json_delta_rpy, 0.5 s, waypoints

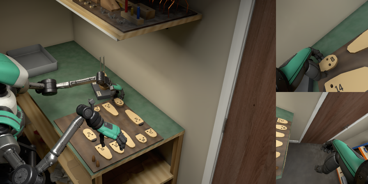R 524 -362 277, 1 0 -100, 98 -21 1, 61, tips 15 9 124, 21 85 126, 4 85 125, -12 86 122, -28 88 109. L 689 294 39, 2 1 -100, -94 -34 -3, 38, tips 15 -18 124, 24 -73 125, 6 -69 125, -9 -40 63, -21 -39 57. Base. Camera 329 -1376 1248, 24 80 -56, 96 -27 3

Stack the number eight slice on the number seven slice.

{"right": {"position": {"x": -0.3, "y": -0.3, "z": 0.1}, "grip": 0.65, "thumb": {"thumb_x": -0.4, "thumb_y": -0.7, "thumb_z": -0.2}, "index": {"index_x": 0.0, "index_y": 0.2, "index_z": 0.0}, "middle": {"middle_x": 0.0, "middle_y": 0.2, "middle_z": 0.0}, "ring": {"ring_x": 0.0, "ring_y": -0.2, "ring_z": 0.0}, "little": {"little_x": 0.0, "little_y": 0.3, "little_z": 0.3}}, "left": {"position": {"x": 0.1, "y": -0.2, "z": 26.8}, "rotation": {"roll": 0.0, "pitch": -0.1, "yaw": 0.0}, "grip": 0.25, "thumb": {"thumb_x": 2.0, "thumb_y": -18.0, "thumb_z": -3.0}, "index": {"index_x": -0.8, "index_y": 11.0, "index_z": -1.9}, "middle": {"middle_x": 0.0, "middle_y": 8.0, "middle_z": -2.9}, "ring": {"ring_x": -0.9, "ring_y": 0.1, "ring_z": -4.9}, "little": {"little_x": 0.3, "little_y": -0.1, "little_z": -3.8}}, "base": {"forward": 0.0, "left": 0.1, "turn_left": 0.0}}
